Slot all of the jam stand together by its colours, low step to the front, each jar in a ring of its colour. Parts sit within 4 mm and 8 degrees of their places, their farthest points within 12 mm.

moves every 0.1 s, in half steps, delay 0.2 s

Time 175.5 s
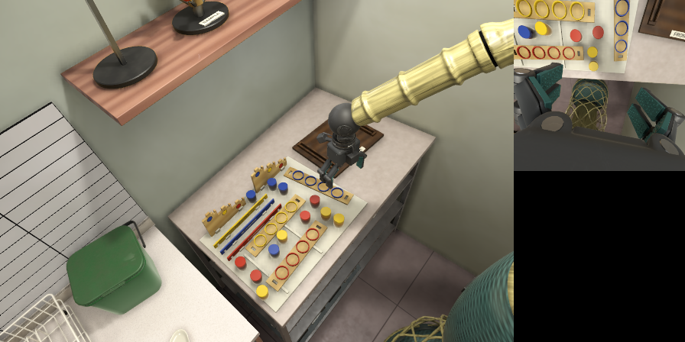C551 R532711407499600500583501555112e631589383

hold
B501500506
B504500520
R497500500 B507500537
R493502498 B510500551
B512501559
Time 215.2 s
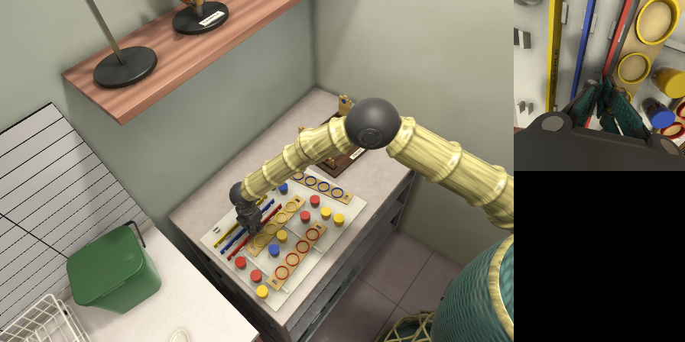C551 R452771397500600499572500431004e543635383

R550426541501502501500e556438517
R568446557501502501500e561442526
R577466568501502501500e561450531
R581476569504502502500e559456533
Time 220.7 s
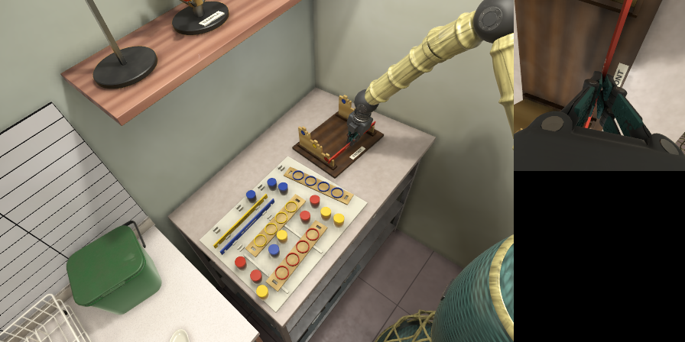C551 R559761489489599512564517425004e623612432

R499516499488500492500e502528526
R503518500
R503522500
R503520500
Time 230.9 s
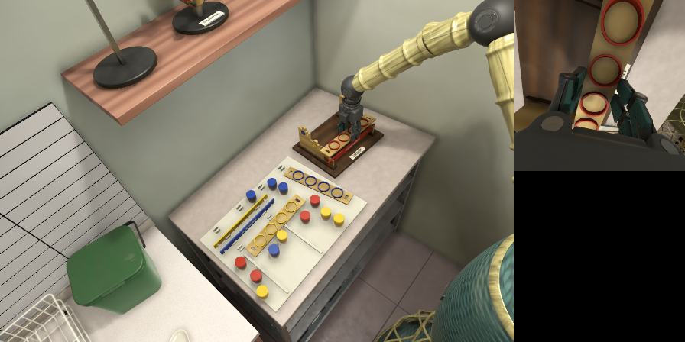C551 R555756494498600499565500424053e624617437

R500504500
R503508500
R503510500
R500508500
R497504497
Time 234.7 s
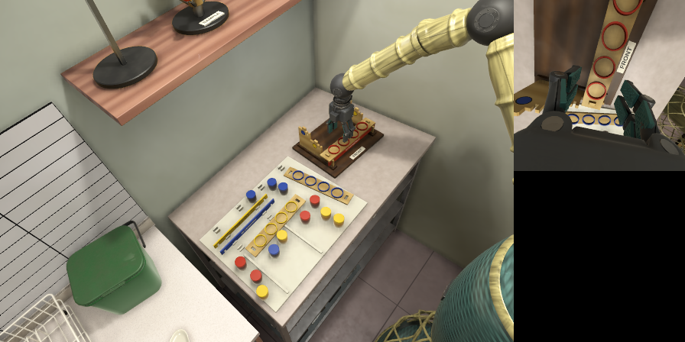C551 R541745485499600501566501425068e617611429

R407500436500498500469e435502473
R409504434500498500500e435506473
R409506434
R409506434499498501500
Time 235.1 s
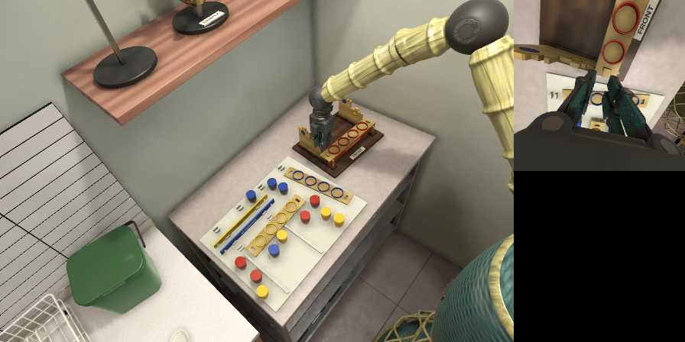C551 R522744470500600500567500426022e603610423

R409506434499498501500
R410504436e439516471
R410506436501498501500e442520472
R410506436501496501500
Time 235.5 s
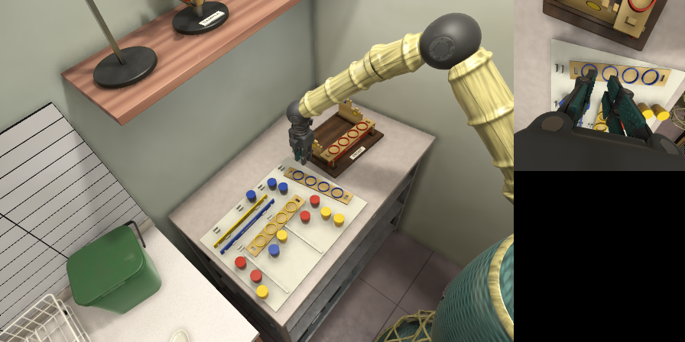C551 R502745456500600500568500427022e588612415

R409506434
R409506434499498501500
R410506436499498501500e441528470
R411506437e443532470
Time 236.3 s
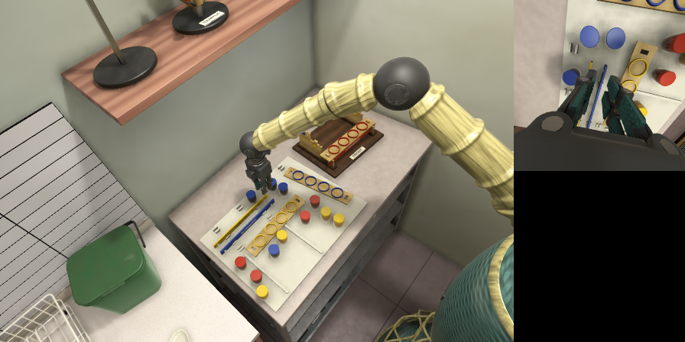C551 R462748427500600500571500429022e560624399

R417530440
R432540451
R451550466
R474548483e475542499
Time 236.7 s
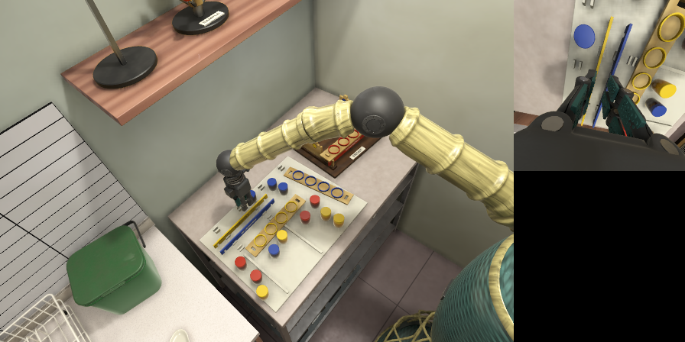C551 R443753413500600499572500431022e547635391

R492538494
R501522501
R503510500
R500502500
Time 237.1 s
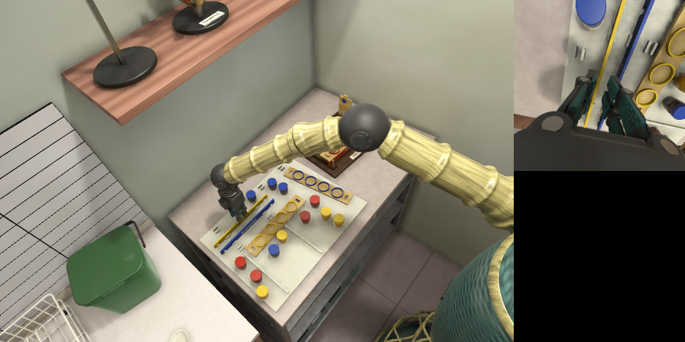C551 R438763410500600499572500431022e540645389

hold
hold
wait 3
R500510500
R500520500500498500500
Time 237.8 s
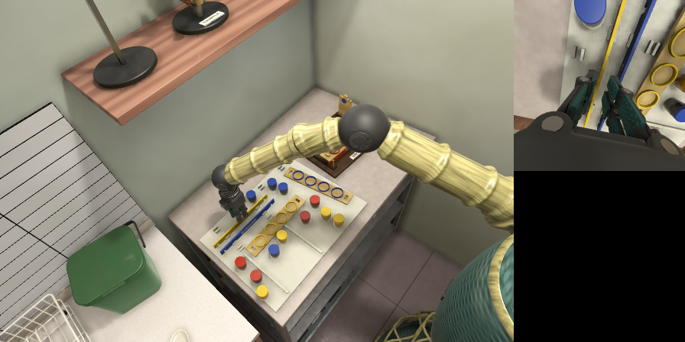C551 R438764410499600500572500431022e540645389

R500530500
R500536500
R500534497
R499524499
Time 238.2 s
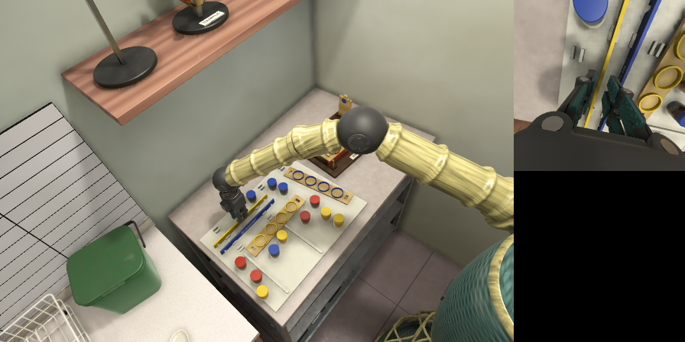C551 R438767410499600500573500431022e539647389

R500510500
R501504499
R501500499500500500478
hold
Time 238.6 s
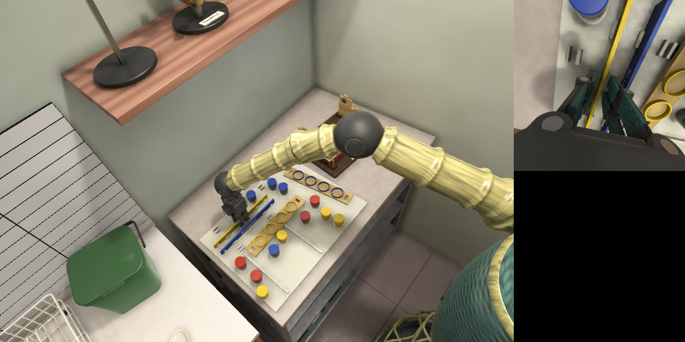C551 R438773410499600500573500431022e537651389

hold
hold
hold
hold
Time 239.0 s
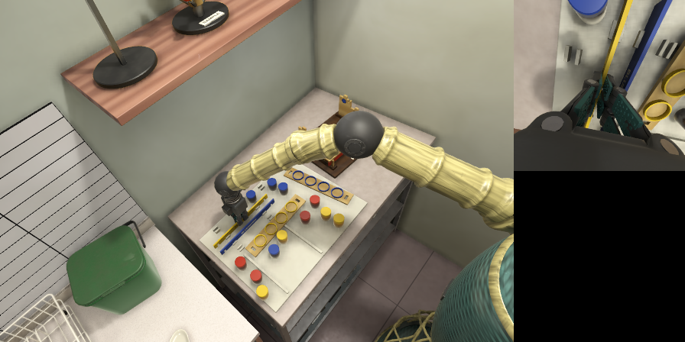C551 R438773410499600500573500431005e537651389

R500482500
R501462501
R508432506e523458501
R519414515e534442505
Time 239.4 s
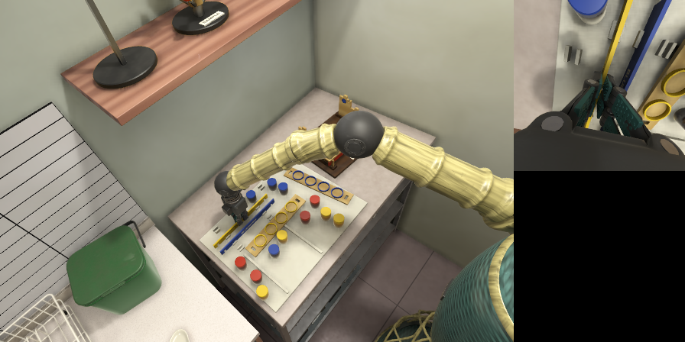C551 R438772410499600499573500431004e538650389

R538412530501502501500e546430512
R556424544503504503500e556428520
R569440556e560434524
R575454562501502501500e559442530
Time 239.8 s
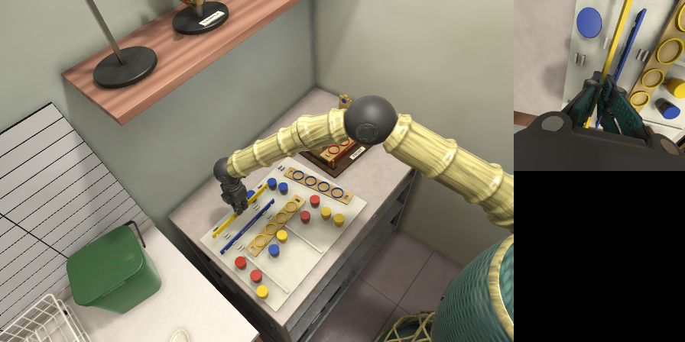C551 R442755414498600500572501431004e545638390

R577468565503502500500e561448531
R580476565504502502500e559454530
R582482567e561458531
R584484567501502501500e559464533
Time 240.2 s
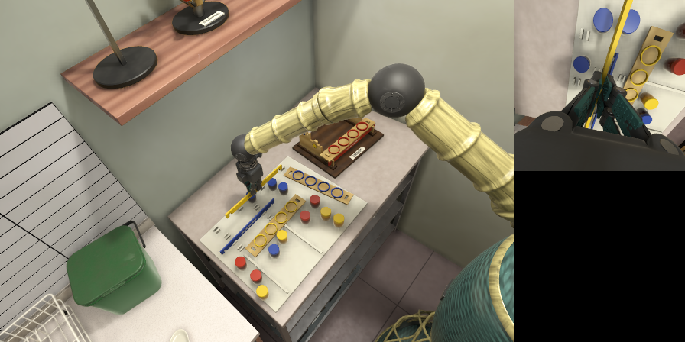C551 R458745427496600502571504429004e558624396

R584488567504502502500e561468531
R583490568504502502500
R582490567503502503500
R582492567
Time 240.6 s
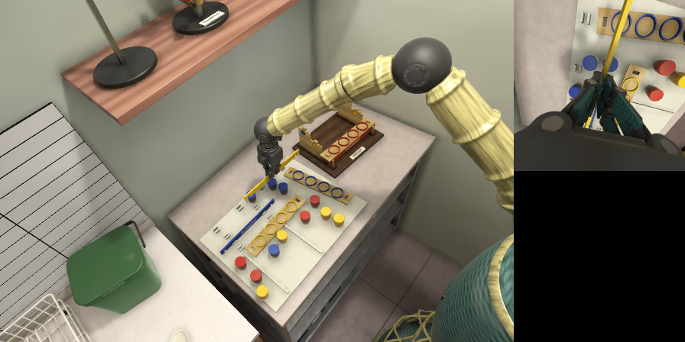C551 R476742442494600505570507429004e572616404

R583492568504502502500e561480531
R584492567
R583490565504502502500
R582490567503504503500
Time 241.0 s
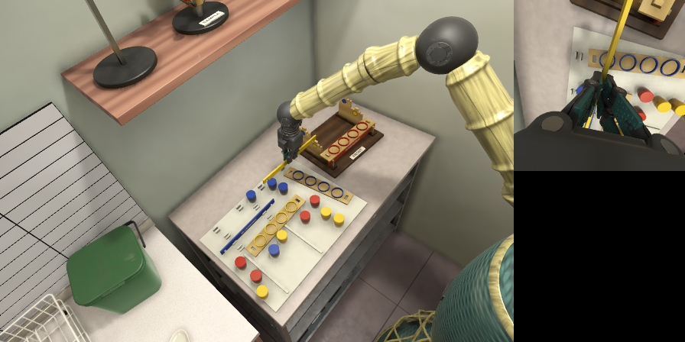C551 R494740457492599507568510428004e586611411

R582492567e565490530
R583492568503502500500e566494532
R583492568504502502500e565494527
R582490567504502502500e562494524
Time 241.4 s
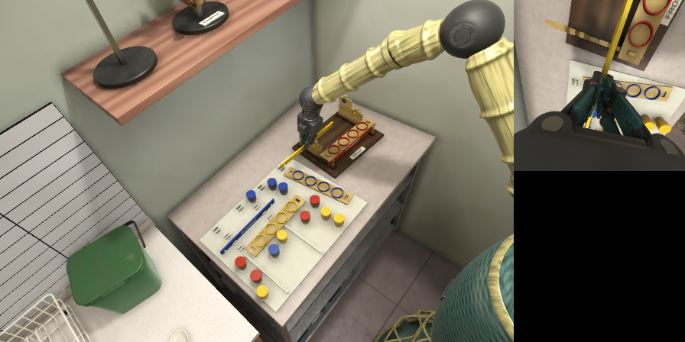C551 R512738472490599509567513427004e600608417

R583494565504502502500e562498524
R582500567504502502500e561502526
R577510565504502502500e554508527
R572522559504502502500e545514529
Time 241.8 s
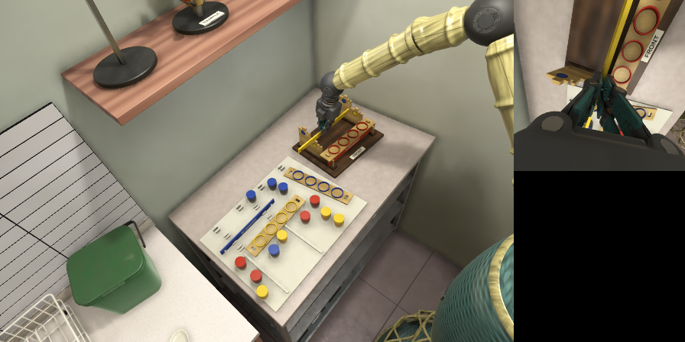C551 R531736487489599512565516426004e614607424

R554538542503502500500
R534544526501502501500
R515538511
R501526501
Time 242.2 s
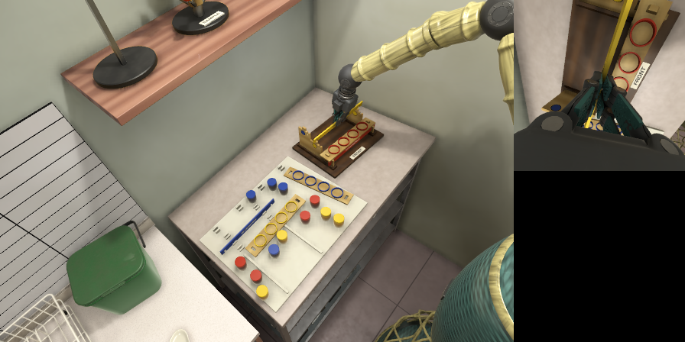C551 R546741500487598514564519426004e624610430

R499514499
R499506499
hold
hold
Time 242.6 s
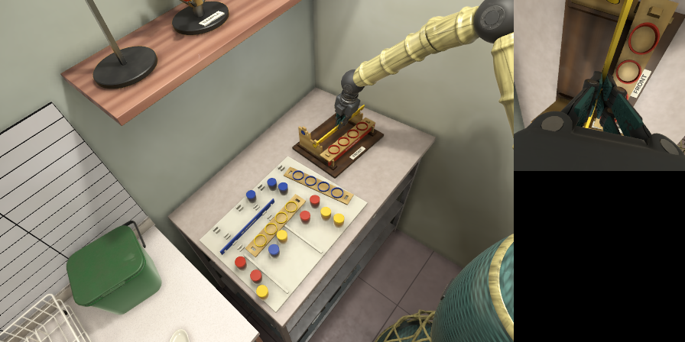C551 R548748502487598514564519425004e623613433

R500498497
hold
hold
hold
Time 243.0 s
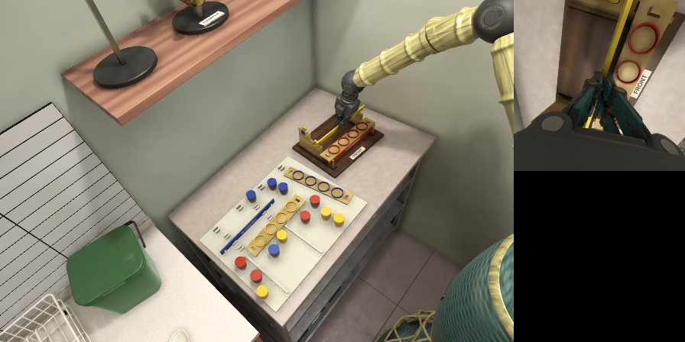C551 R548748502487598514564519425004e623613433

hold
R499502499500500497500
R499504499500498494500
R499504499
R499504499501500499500
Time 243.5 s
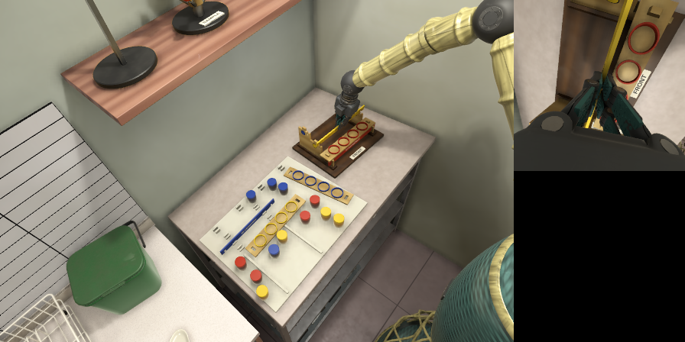C551 R548748502488598514564518426004e623613433

R500504497
R500504497
R500504500
R501504501
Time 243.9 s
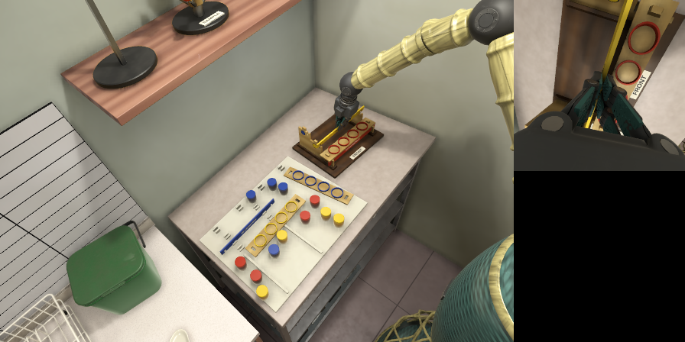C551 R548750501489598515565518426004e620613432

hold
R500504500500500500500
hold
R500504500500500500500
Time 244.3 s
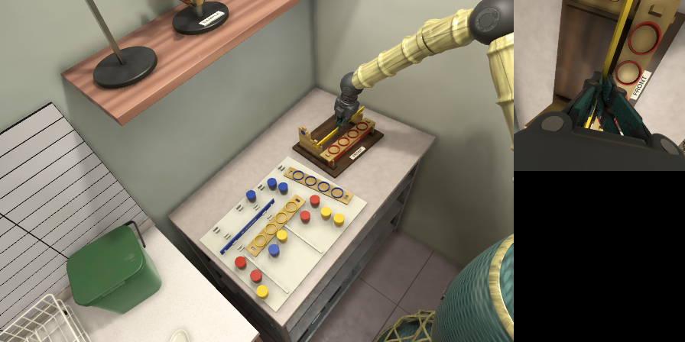C551 R548750502489598514565518426004e621614433

hold
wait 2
R500500500503500500500
R501496499504500499500
hold
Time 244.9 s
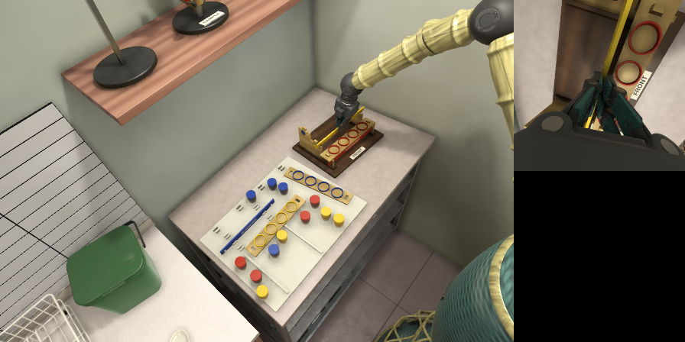C551 R548750502488598514565519426004e621614433

hold
R500500500500500500500
R500502500
R500504500499500501500
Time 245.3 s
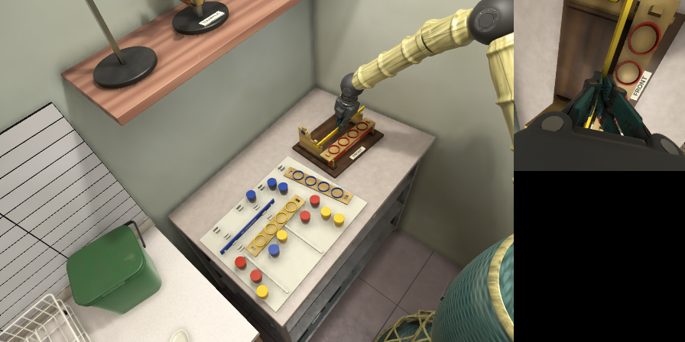C551 R548750502489598516564519426004e620613432

R500504500
hold
hold
R500500500500500500500
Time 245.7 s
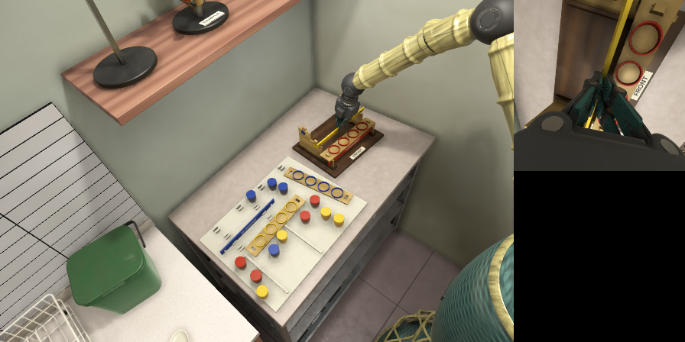C551 R548751502487598515564519426004e622614433

hold
hold
R499508499
R499514499499500499500
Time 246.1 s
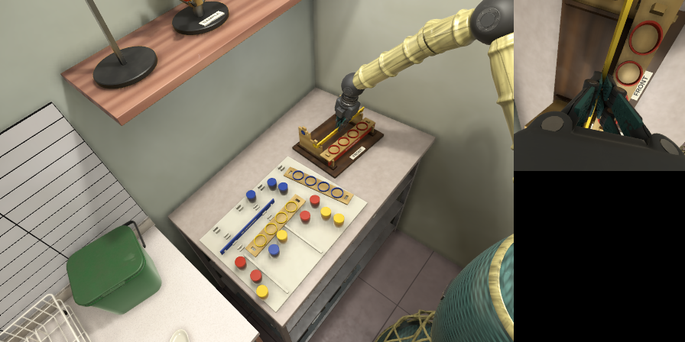C551 R548751502487598514564519426004e622614434

R500518500
R500520500497500497500
R500518500492500491500e493522517
R499516501485500486500e492530524
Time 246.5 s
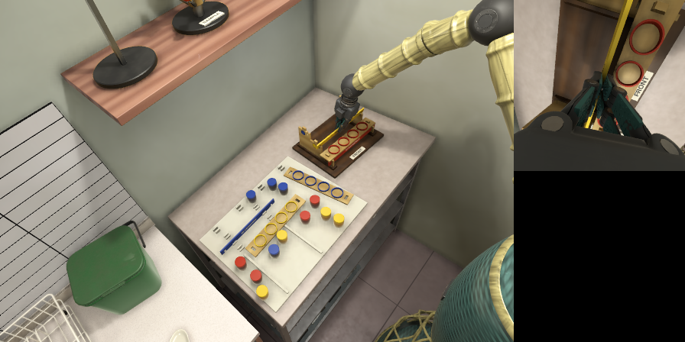C551 R548752502488598514564519426004e621615434

R500516503482500484500
R499516501484500485500
R499518501489500491500
R500518500
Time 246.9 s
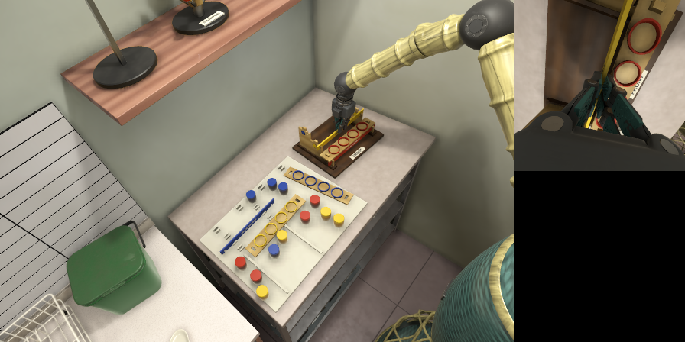C551 R548754502498600504566505425004e619619437

R503518500496500504500
R504516502
R499518496
R497520497
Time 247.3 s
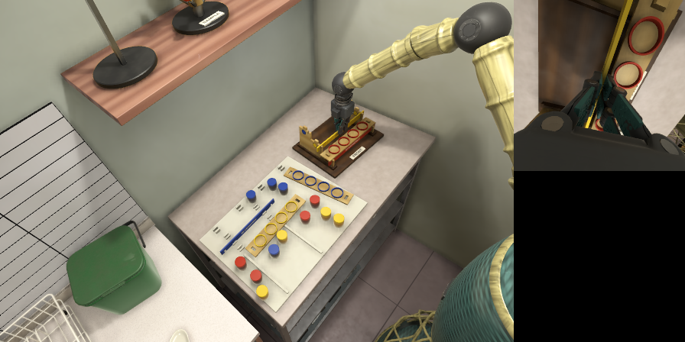C551 R548756503499600500565501424004e617623440

R501512499
R500502500
R500500500
hold
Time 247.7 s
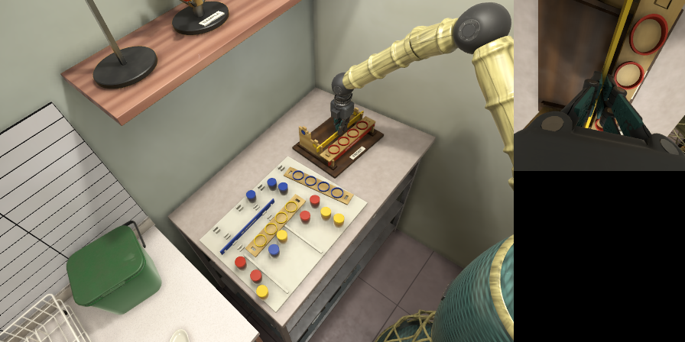C551 R548756502499600500565501424004e617623440

hold
R499500499500500500510
R499500499500500500508
hold
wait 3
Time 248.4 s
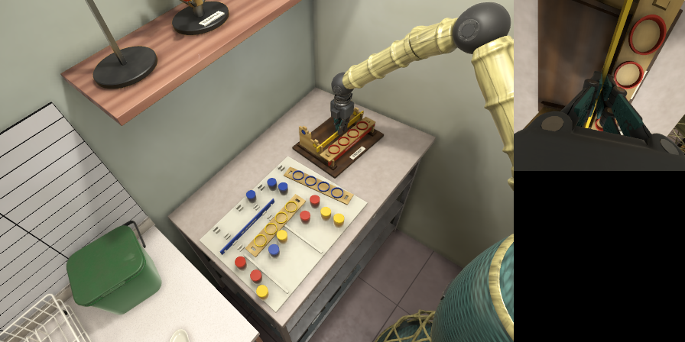C551 R548756502499600500565500424004e617623439

hold
hold
R500490500
R500472500
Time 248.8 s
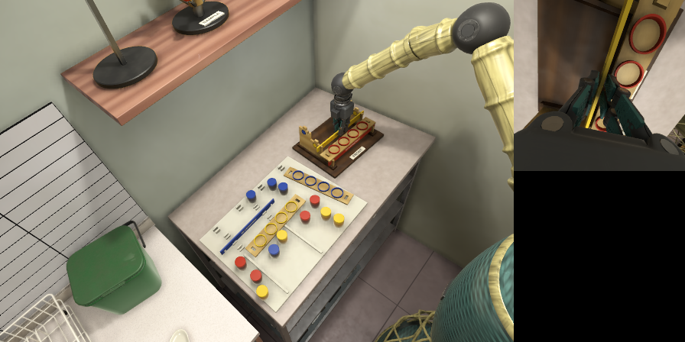C551 R547757502499600500565500424014e617623439

R491454487e509476483
R472440463501498499500e502464469
R455446438
R440466422
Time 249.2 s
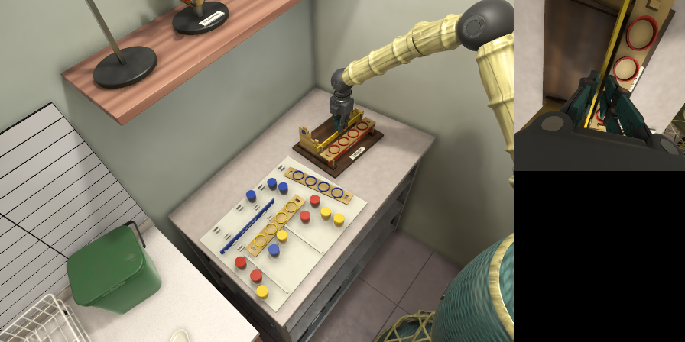C551 R546750500499600500565501424014e618620438

R434486414500498500540e454474461
R432500413500496500540e451482463
R435506413500496497540e448488463
R434508414500498497534
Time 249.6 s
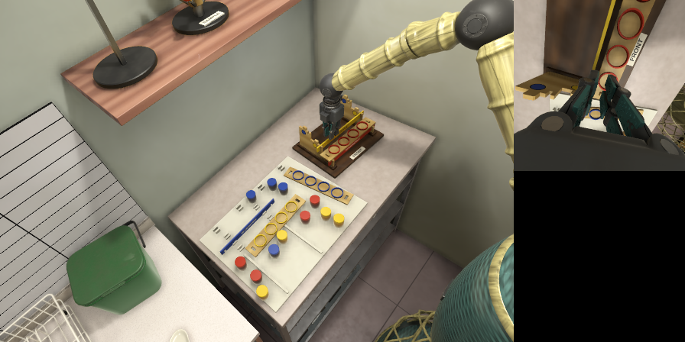C551 R533743483500600501567501426020e611612428

R432508413500498500500
R434508412e447492462
R435508413500498500500e447496462
R434510414500496500500e446498458
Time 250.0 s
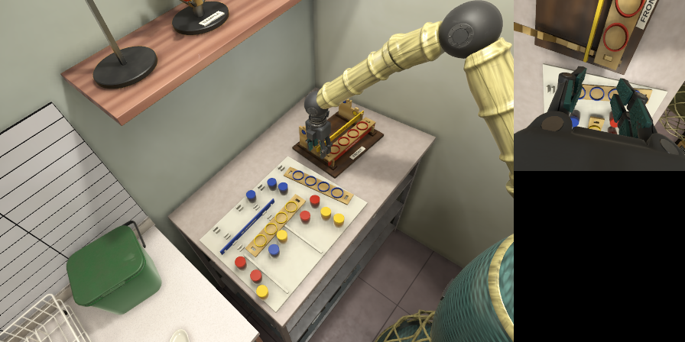C551 R519745464501600502568500427054e599610419

R432510413500496500500e444502456
R434508412e446502455
R434508412500498500500e446504455
R434510414500496500500e446508455
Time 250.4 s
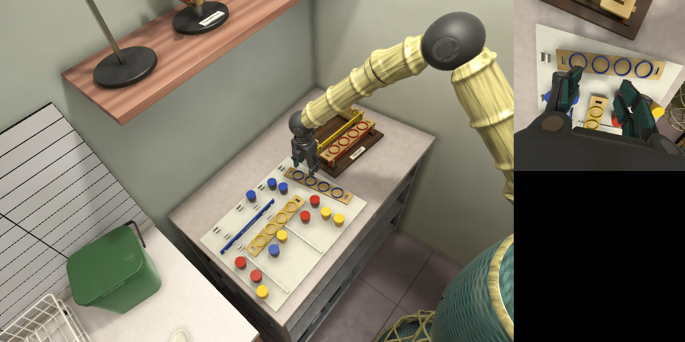C551 R504748445502600502570500428064e586609409

R434510414e446510452
R434510414500498500500e449510452
R436512415501498499500e447514453
R438520416
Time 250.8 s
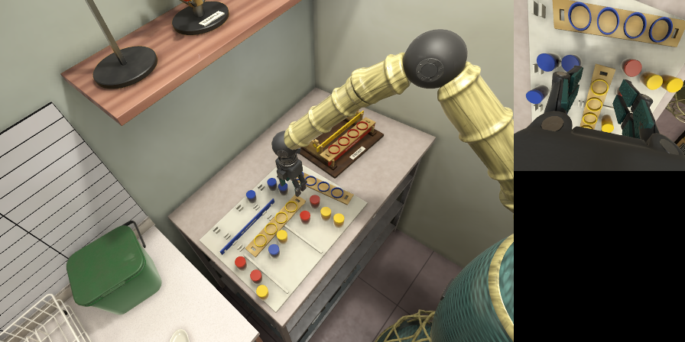C551 R490750426502600502571500430064e574610398

R446530428500498500500
R459538448
R476536470
R492530488
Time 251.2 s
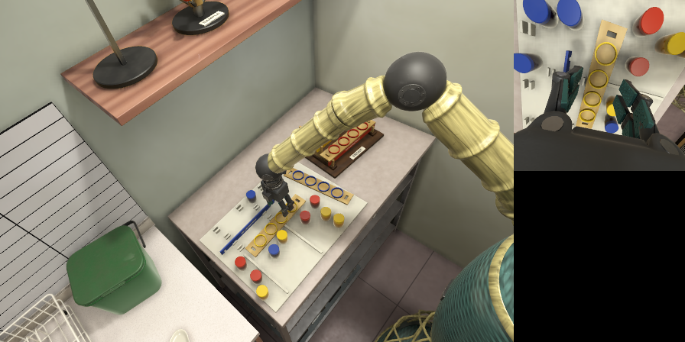C551 R477755409503600503572500431064e562614388

R499520499
R500510500
R500504500500498500500
hold
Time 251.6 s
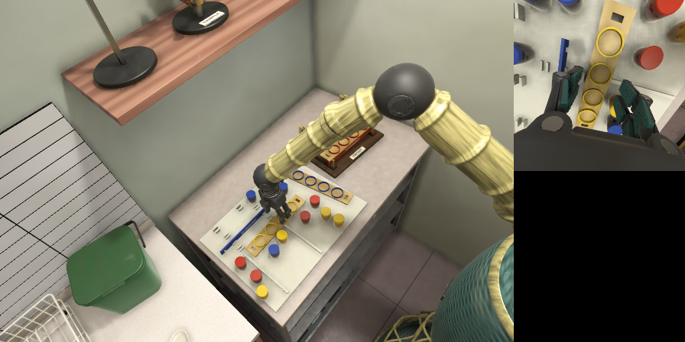C551 R475761406503600503572500431064e557619386

hold
hold
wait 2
R500510500
R500524500e492514510
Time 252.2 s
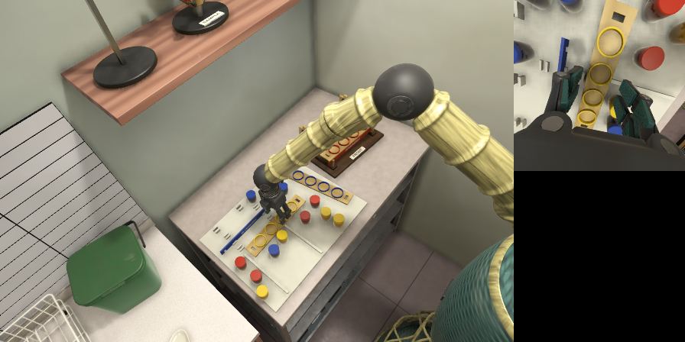C551 R475761406503600503573500431064e557619386

R500540500
R500548500
R500544500
R500530500
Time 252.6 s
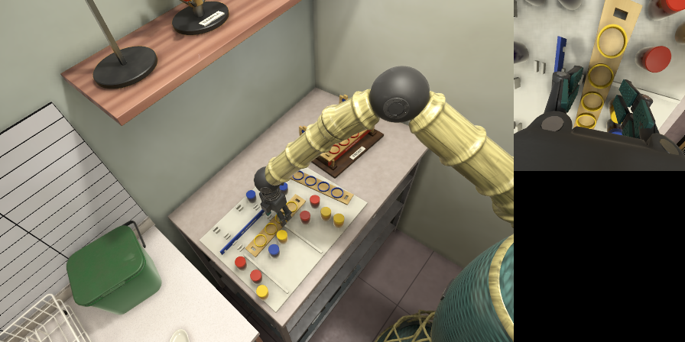C551 R475766406503600503573500431064e555622387

R499514499
hold
R501500499
R501500499500500500480
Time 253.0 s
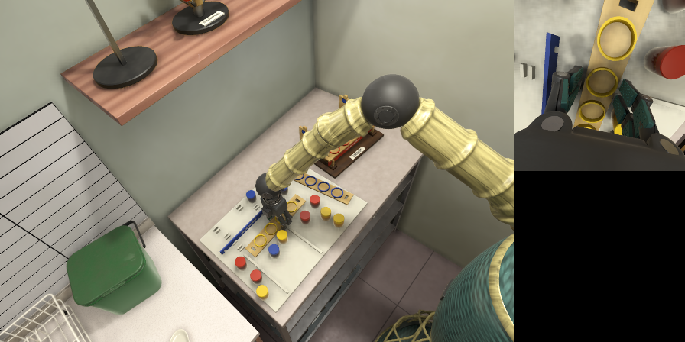C551 R475774406503600503573500431064e552626388

hold
hold
hold
R500496500
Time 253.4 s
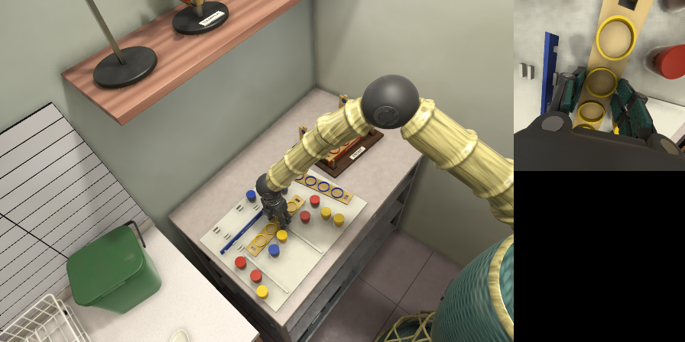C551 R475774406503600503573500431053e552626388

R500482500
R501462501
R511434512e538460506
R521414529500502503500e554450516
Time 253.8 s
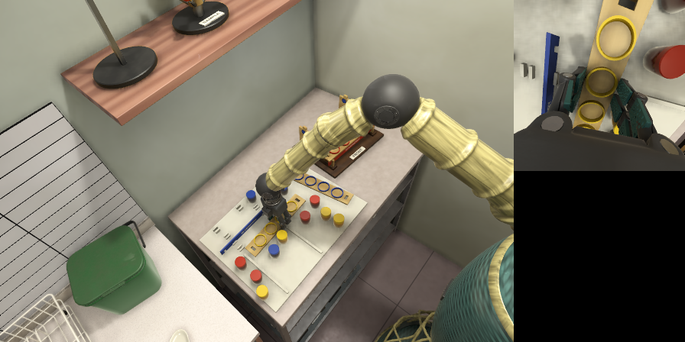C551 R475772406503600503573500431053e552625387

R538420552e564452529
R550436568497502500500e563462540
R555452579497502500500e561470547
R558464585500502500500e560478548
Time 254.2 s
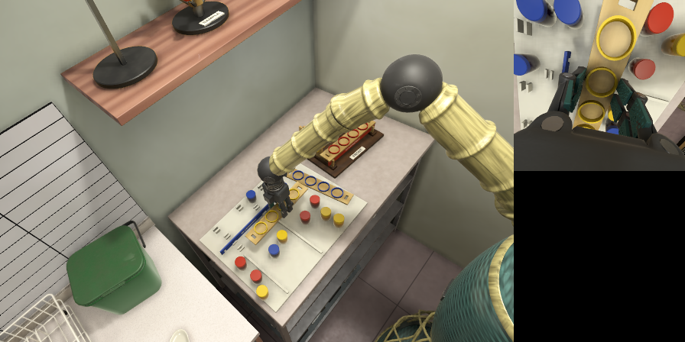C551 R480756413502600503572501431053e563615390

R562474587500504500500
R564478585
R562480587499502501500
R563482588e560496551
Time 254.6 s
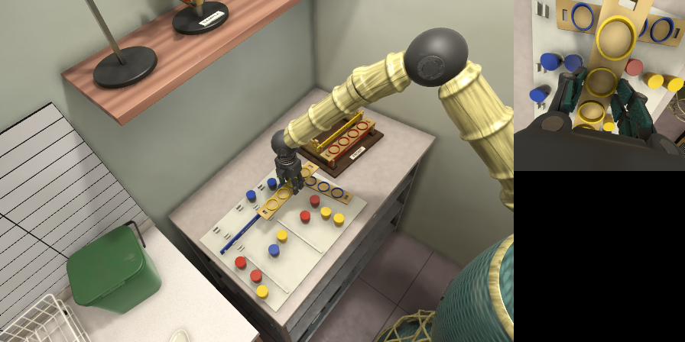C551 R492748431501600502571500429053e576610401

R563482588500502500500e561498550
R563482588500504500500e557500545
R563482588500504500500e557502543
R562482587
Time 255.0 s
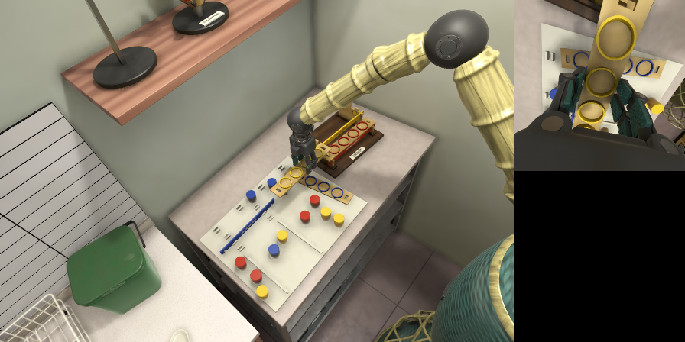C551 R506744451500600501570500428053e590609412

R562482587499502501500
R562482587499502501500e557508540
R563482588e557512540
R563484588500504500500e552512537
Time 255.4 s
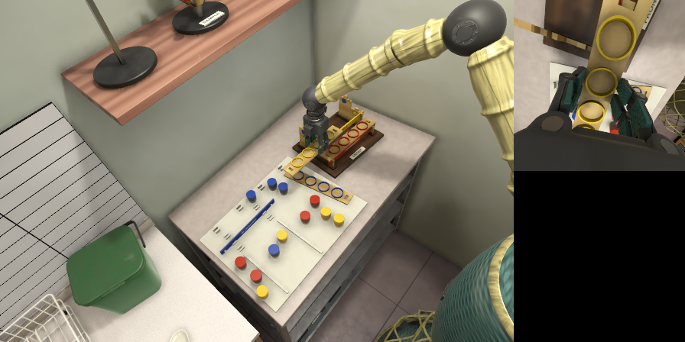C551 R520740470500600500568500427053e602609421

R562486590e551516535
R562490587501502501500
R561500585500502503500
R558510579
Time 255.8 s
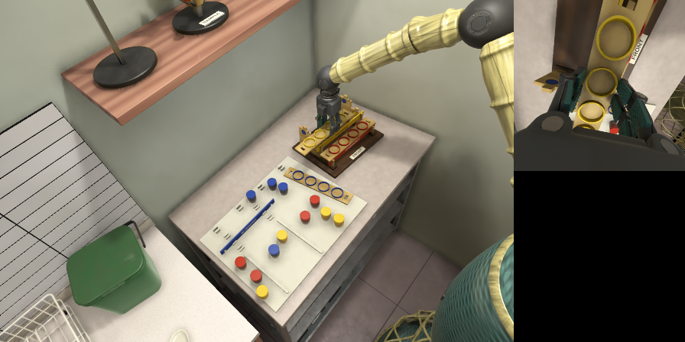C551 R534736490499600499567500425053e615613430

R544530560500502500500e521534535
R526542538e508532530
R510538518e498522518
R503526503e494512508
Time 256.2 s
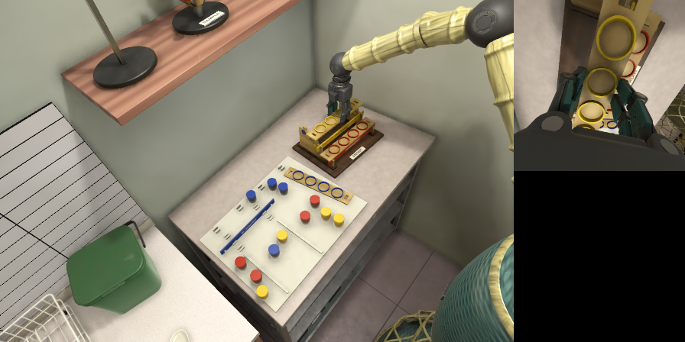C551 R546739507497600498566500425053e622619438

R500512497e496506504
R499504496e499504501
hold
R499500499
